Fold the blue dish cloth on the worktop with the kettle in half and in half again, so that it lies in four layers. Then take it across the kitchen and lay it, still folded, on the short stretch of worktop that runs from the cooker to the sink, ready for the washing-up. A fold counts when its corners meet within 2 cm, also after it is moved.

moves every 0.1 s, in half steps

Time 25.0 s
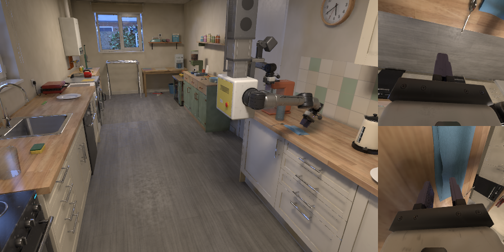C521 R729671700448583482422445470037e700607652 L666610750500600500527500404000e615557814

R499484497522444484510
R487486494523436487500
R484488492525434487510
R481488494525434487500
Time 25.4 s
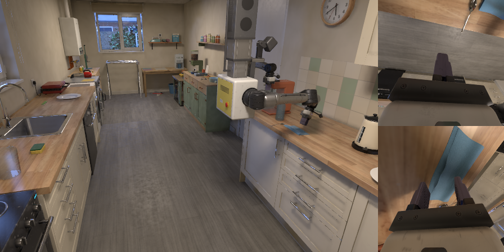C521 R727668699468592479443463427056e702599645 L666610750500600500527500404000e615557814

R480486496526434485510e506456451
R478486495526434485500
R481486494525434487510
R478486495525434487500
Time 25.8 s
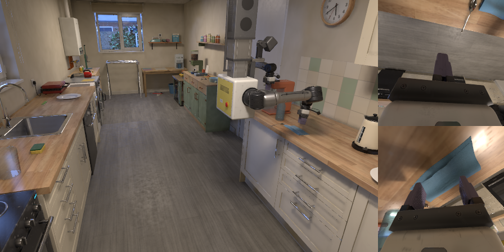C521 R723665698486598485481483403074e703592634 L666610750500600500527500404000e615557814

R480486498523434487510
R480486498523434487500
R480486498523440487500
R486490498515462492500
